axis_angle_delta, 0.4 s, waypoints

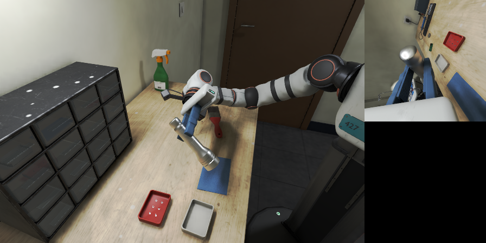R 540 -216 176, 63 70 -32, 25 -58 -78, 29. Camera 721 165 534, -34 -73 -59, -90 43 0

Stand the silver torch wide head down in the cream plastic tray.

position: 1.8 6.8 -0.2; rotation: -0.43 -0.73 0.53 26.0; gripper: 0.0
